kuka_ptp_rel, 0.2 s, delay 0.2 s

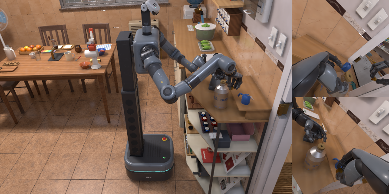R joints 24 58 -1 108 76 -84 -13, 577 -320 247, 0 1 -100, 76 65 0, 12, tips 16 35 122, 25 63 124, 6 64 124, -14 59 121. L joints 32 27 -59 108 -5 -40 138, 551 -144 204, 16 -95 -28, -96 -22 18, 30, tips 17 -15 124, 26 -78 125, 6 -44 75, -13 -40 67. Torso joints 749. Base. Camera 183 -1582 1036, -9 82 -56, 100 7 -6

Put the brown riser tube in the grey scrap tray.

R: GRIP(0.0)
R: SET_thumb({thumb_x 0.0, thumb_y -1.0, thumb_z 0.5})
L: PTP_REL {A1 0.77, A2 -1.52, A3 -0.45, A4 -1.61, A5 -0.54, A6 -0.11, A7 0.42}
L: GRIP(30.0)
